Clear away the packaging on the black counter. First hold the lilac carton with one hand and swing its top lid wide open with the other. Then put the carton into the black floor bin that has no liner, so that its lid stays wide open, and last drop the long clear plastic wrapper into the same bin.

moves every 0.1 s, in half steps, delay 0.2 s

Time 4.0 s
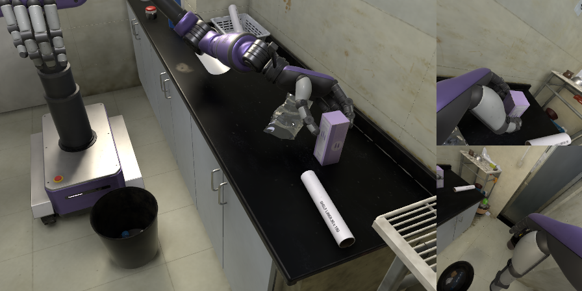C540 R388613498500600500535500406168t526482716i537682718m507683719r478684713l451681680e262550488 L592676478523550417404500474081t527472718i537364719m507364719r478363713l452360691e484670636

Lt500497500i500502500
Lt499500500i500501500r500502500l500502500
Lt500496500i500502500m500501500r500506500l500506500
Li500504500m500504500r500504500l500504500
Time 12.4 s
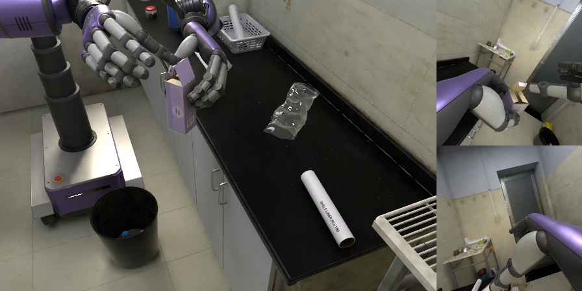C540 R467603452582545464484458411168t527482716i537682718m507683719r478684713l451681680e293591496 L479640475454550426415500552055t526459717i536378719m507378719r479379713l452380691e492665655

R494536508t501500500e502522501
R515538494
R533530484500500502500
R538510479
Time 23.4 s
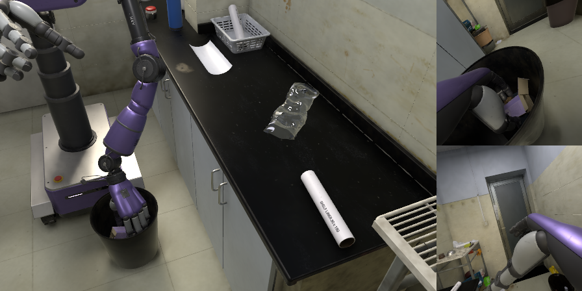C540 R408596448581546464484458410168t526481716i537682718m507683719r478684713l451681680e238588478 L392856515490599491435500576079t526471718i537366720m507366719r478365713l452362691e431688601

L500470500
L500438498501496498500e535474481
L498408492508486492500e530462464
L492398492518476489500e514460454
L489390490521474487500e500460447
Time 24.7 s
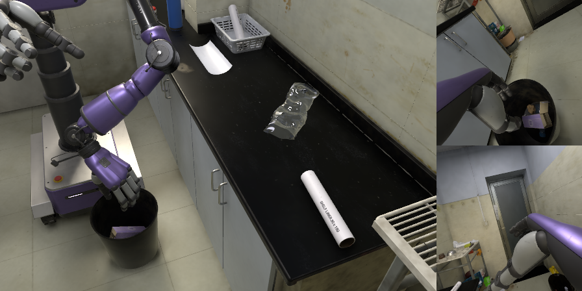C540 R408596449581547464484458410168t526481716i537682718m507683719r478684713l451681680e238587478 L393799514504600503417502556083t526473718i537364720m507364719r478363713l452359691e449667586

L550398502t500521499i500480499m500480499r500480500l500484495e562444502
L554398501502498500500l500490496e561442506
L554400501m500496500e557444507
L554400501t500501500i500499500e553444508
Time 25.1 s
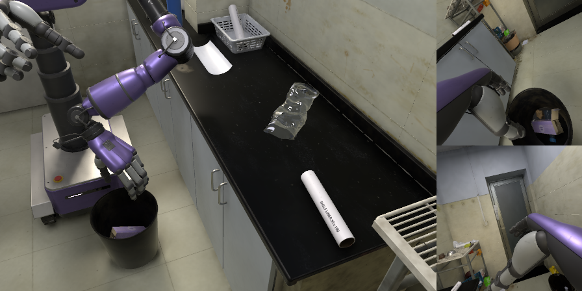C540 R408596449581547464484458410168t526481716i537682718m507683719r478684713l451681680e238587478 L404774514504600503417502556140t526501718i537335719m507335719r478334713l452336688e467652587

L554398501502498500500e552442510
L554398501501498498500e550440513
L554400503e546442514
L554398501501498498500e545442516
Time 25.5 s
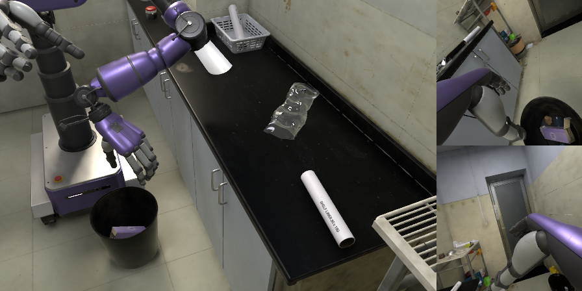C540 R408596448581546464484458410168t526481716i537682718m507683719r478684713l451681680e238588478 L414755514504600502417502555142t526502718i537334719m507334719r478333713l452331686e478642590

L554398501e543442518
L552398502e540440519
L554398501501498498500e538440522
L556398503e537442524
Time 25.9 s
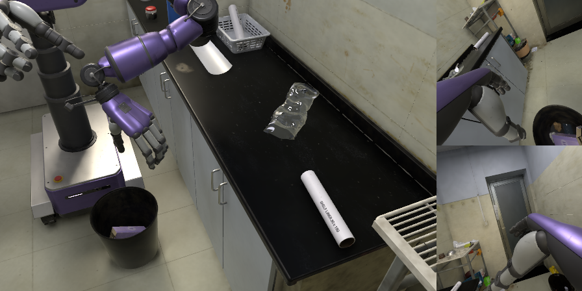C540 R408596449581546464484458410168t526481716i537682718m507683719r478684713l451681680e238588478 L427731514505600501416503555142t526502718i537334719m507334719r478333713l452331686e492626597

L556400503e535444527
L559402504500498498500e537442532
L563404505
L570408508
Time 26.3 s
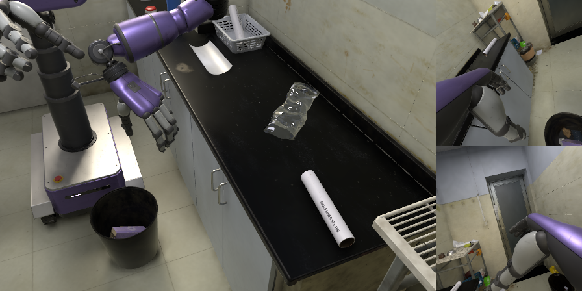C540 R408596448581546464484458410168t526481716i537682718m507683719r478684713l451681680e238588478 L437713515505600501416504554142t526502718i537334719m507334719r478333713l452331686e499616603

L578414508502498500500
L583420511500498500500e532452556
L588426514500496498500e531454558
L592432517500496498500e525466560
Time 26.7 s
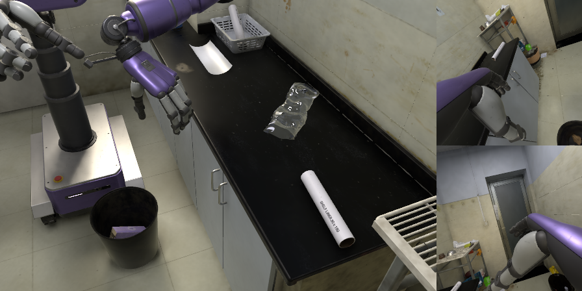C540 R408596448581546464484458410168t526481716i537682718m507683719r478684713l451681680e238588478 L453694516505600500415504553142t526502718i537334719m507334719r478333713l452331686e508605615

L596440516e524472566
L601448519498496499500e520474565
L604456520498496499500
L604464522498496499500
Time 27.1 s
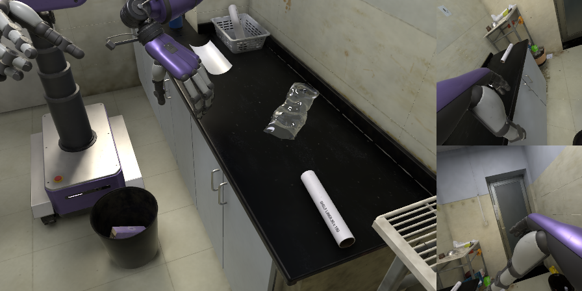C540 R408596449581547464484458410168t526481716i537682718m507683719r478684713l451681680e238588478 L473680519505600500415504552142t526502718i537334719m507334719r478333713l452331686e515595632

L607472524
L611478525498496499500e507490556
L611484527498494499500
L611488527498494499500
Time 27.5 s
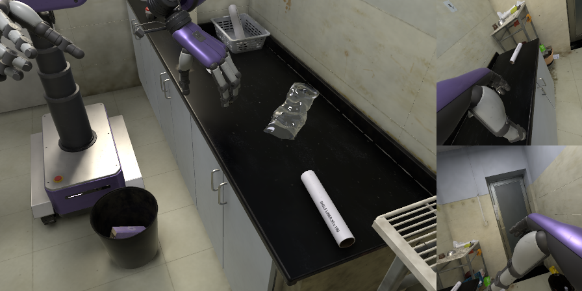C540 R408596449581546464484458410168t526481716i537682718m507683719r478684713l451681680e238588478 L496673523504600500414504551142t526502718i537334719m507334719r478333713l452331686e519591650

L609492527
L609494527498496499500
L609492527498494499500e500500525
L611490527e499496515
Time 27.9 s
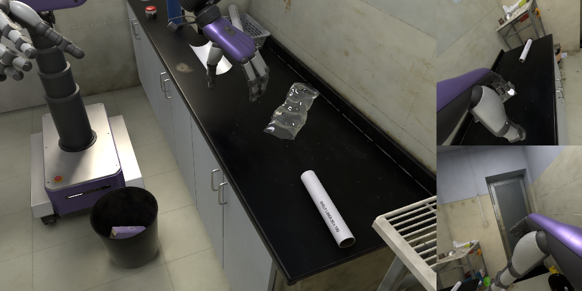C540 R408596449581546464484458410168t526481716i537682718m507683719r478684713l451681680e238588478 L520671528502600500413502549142t526502718i537334719m507334719r478333713l452331686e520590665

L611490525497496497500e500496508
L609492527497494497500
L609492525
L609490525497496495500
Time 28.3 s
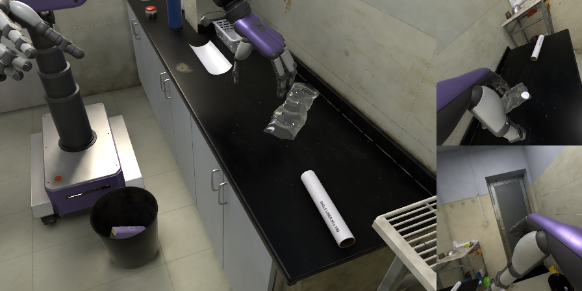C540 R408596449581547464484458410168t526481716i537682718m507683719r478684713l451681680e238588478 L544670533501600501412500548142t526502718i537334719m507334719r478333713l452331686e519588675

L609494527497496495500
L600512523497494495500
L583534519
L546550512497496495500
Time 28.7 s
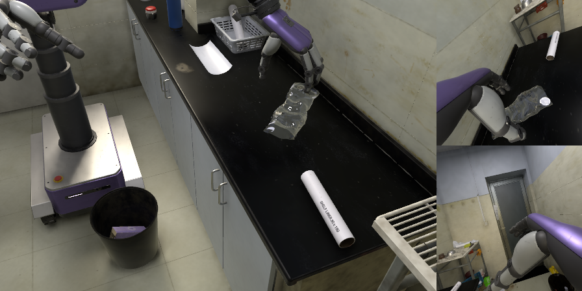C540 R408596449581546464484458410168t526481716i537682718m507683719r478684713l451681680e238588478 L568669538500600501411500546142t526502718i537334719m507334719r478333713l452331686e519588679

L514552505e503510468
L496532501
hold
L496500501
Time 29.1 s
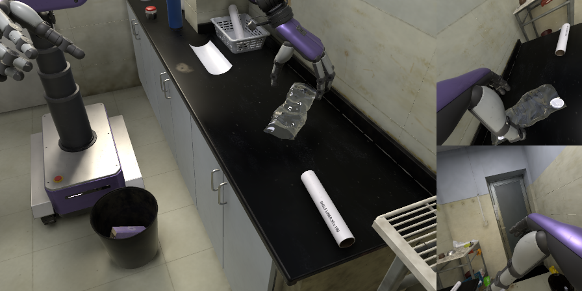C540 R408596448581546464484458411168t526481716i537682718m507683719r478684713l451681680e238588478 L577679540500600500410500544142t526502718i537334719m507334719r478333713l452331686e519590679

hold
hold
hold
L499518502
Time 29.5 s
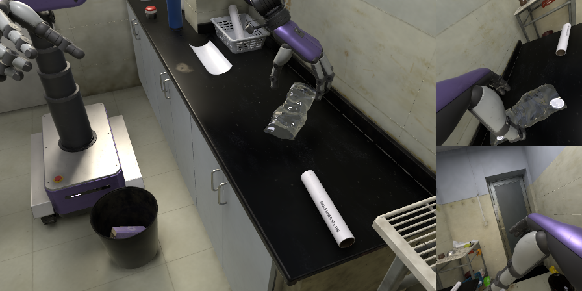C540 R408596448581547464484458410168t526481716i537682718m507683719r478684713l451681680e238587478 L577679540502600499410502544142t526502718i537334719m507334719r478333713l452331686e519590679

L498540500
L499562502
L498570500
L497564503
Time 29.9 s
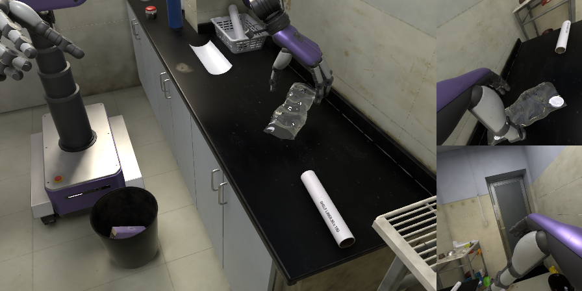C540 R408596449581547464484458410168t526481716i537682718m507683719r478684713l451681680e238587478 L577685540502600499410502544142t526502718i537334719m507334719r478333713l452331686e519591679

L499552502
L501538504
L499524502
L497510503
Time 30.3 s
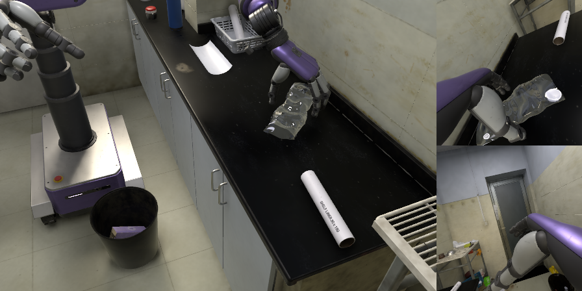C540 R408596449581547464484458410168t526481716i537682718m507683719r478684713l451681680e238587478 L577698540501600500410501544142t526502718i537334719m507334719r478333713l452331686e519594676

L498500500
hold
Lt500496500i500505500m500504500r500504500l500503502
Lt500488500i500513500m500512500r500512500l500510504
Lt500487500i500513500r500512500
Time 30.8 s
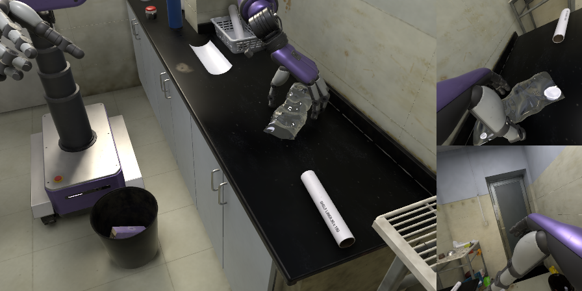C540 R408596449581546464484458410168t526481716i537682718m507683719r478684713l451681680e238587478 L577700540501600499410501544142t526502718i537334719m507334719r478333713l452331686e519595676

Lt500487500i500513500m500512500r500512500l500508503
Lt500487500i500513500m500512500r500512500l500513501
Lt501487500i500513500m500512500r500512500l500514501
Lt501487500i500512500m500512500r500512500l500511500
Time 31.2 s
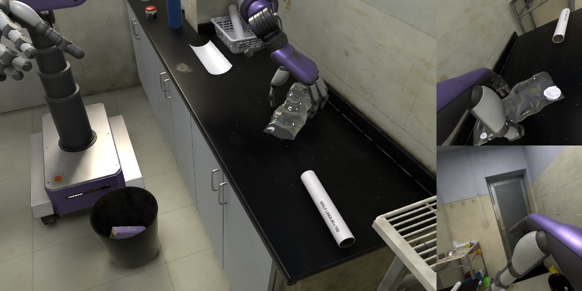C540 R408596449581546464484458410168t526481716i537682718m507683719r478684713l451681680e238587478 L576700540501600499410501544119t526493717i537349719m507347719r478346713l452342690e519595676

Lt501488500i500512500m500512500r500512500l500511500
Lt500488500i500512500m500512500r500512500l500511500
Lt500488500i500510500m500512500r500512500l500511500
Lt500488500i500505500m500505500r500505500l500504500
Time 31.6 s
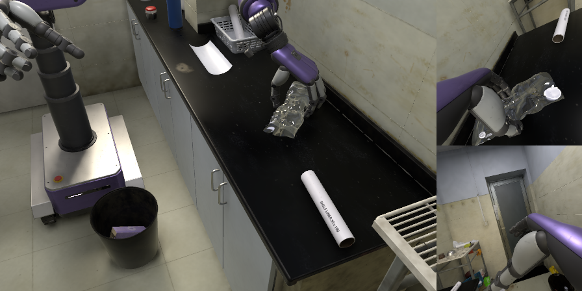C540 R408596449581546464484458410168t526481716i537682718m507683719r478684713l451681680e238587478 L576700540501600500410501544092t526482717i537365719m507363719r478362713l452359691e519595676

Lt500488500i500503500m500504500r500504500l500504500
Lt500488500i500501500
Lt501498500i500501500r500506500l500506500
Lt501494499i500505499m500503499r500507500l500508500
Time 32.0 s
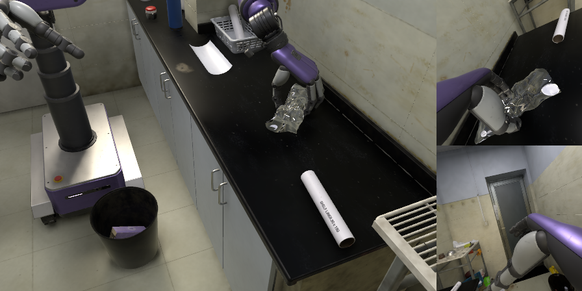C540 R408596449581546464484458410168t526481716i537682718m507683719r478684713l451681680e238587478 L576700540501600499410501544072t526472717i537374719m507373719r478373713l452368691e519595676

Lt501490499i500507499m500505499r500507500
Lt501488499i500507499
Lt501490499i500505500m500504500r500502500l500502500
L500500502t501492499i500505500m500504500r500503500l500504500
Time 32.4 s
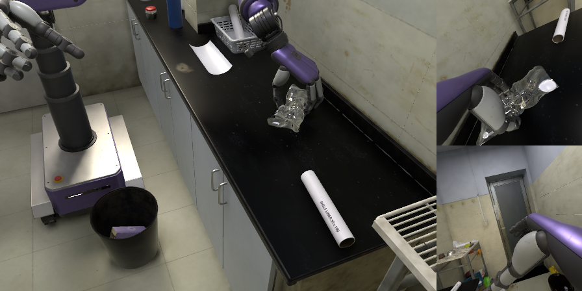C540 R408596449581546464484458410168t526481716i537682718m507683719r478684713l451681680e238587478 L576700540501600499410501544063t526467717i537379719m507377719r478380713l452377691e519595676

L500486502t500492499i500505500m500504500r500504500l500504500
L499468502t500493500i500504500m500504500r500504500l500505500e503494477
L498448500t500495500i500504500m500504500r500504500l500504500
L499436502t500495500i500504500m500504500r500504500l500505500
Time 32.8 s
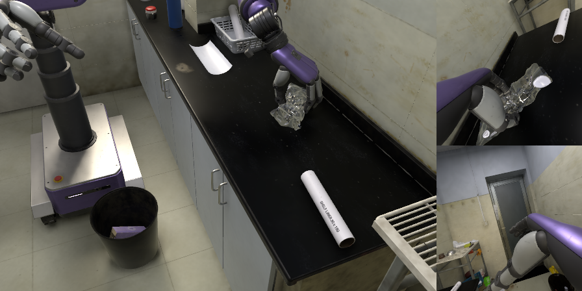C540 R408596448581547464484458410168t526481716i537682718m507683719r478684713l451681680e238587478 L577700540501600499410501544047t527457716i537386718m507382718r478384713l452381691e519595676

L501434504t500495499i500505499m500505499r500505500l500505500
L500438502t500495499i500505499r500505500l500504500
L498448500t500496500i500504500m500504500r500504500l500503500
L499462502t500497500i500503500l500502500
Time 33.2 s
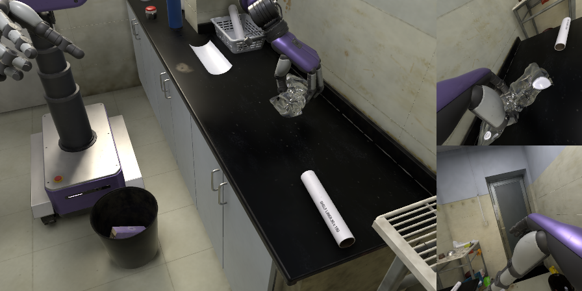C540 R408596449581546464484458410168t526481716i537682718m507683719r478684713l451681680e238588478 L577688540502600499410503544035t527451716i537391718m507387718r478390713l452387691e519592679

L500480502t500497500i500503500m500503500r500502500l500503500
Lt500496500i500504500m500504500r500503500l500504500
Lr500504500
Lt500496499i500504499m500503500r500504500l500503500
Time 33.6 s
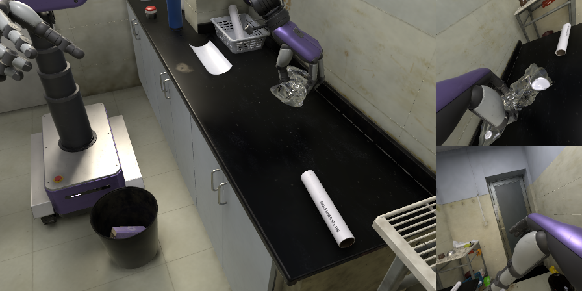C540 R408596449581546464484458410168t526481716i537682718m507683719r478684713l451681680e238588478 L577679540502600499410502544027t527447716i537395718m507391718r478394713l452390691e519590679

Lt500495499i500504499m500504500r500504500l500503500
Ll500503500
L499498502r500502500
L497498505t500497500i500503500m500502500r500502500l500502500
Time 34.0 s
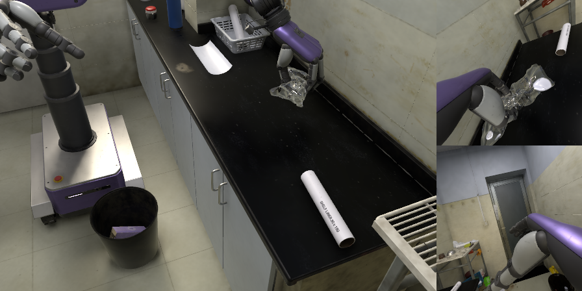C540 R408596449581546464484458410168t526481716i537682718m507683719r478684713l451681680e238588478 L577679540502600499410502544019t528443715i537399718m507396718r478398713l452395691e519590679

Lt500497500r500502500l500502500
Lt500497500i500503500m500502500r500503500l500502500
Lm500502500r500503500l500503500
Lt499500500i500501500r500503500
